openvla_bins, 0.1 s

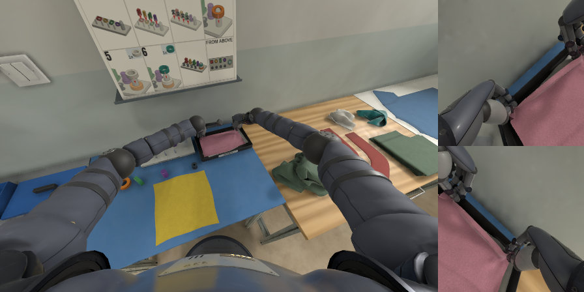R 99 -99 865, -5 56 83, -49 -74 47, 0, tips 12 45 123, 25 49 125, 4 58 124, -12 49 122, -28 51 109. L -91 -54 829, 2 62 79, 17 77 -61, 0, tips 15 -53 119, 22 -56 125, 4 -54 123, -12 -53 122, -28 -55 109. Base. Head 0 52. Camera 659, 0 -62 -79

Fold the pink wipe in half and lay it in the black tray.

128 128 128 128 128 128 35 127 121 130 128 133 128 128 130 128 128 129 128 128 131 128 128 128 128 128 128 128 37 128 135 129 128 123 129 128 126 128 128 127 128 128 127 128 128 128 128 128 128
